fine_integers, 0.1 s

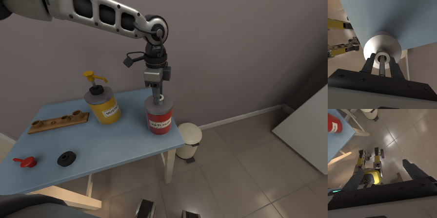R 231 -219 375, 0 0 -100, 6 -100 0, 110. L 447 108 186, 0 -2 -100, 100 0 0, 40. Base. Camera 120 17 444, 70 15 -70, 21 -98 0
23096,-21937,37469,-31390,-1001,20,11000,44723,10790,18608,22148,22049,-281,4020,0,0,0

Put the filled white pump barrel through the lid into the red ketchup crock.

23077,-21939,37476,-31390,-1003,17,11000,44725,10790,18608,22153,22052,-301,7226,-2,3,-1
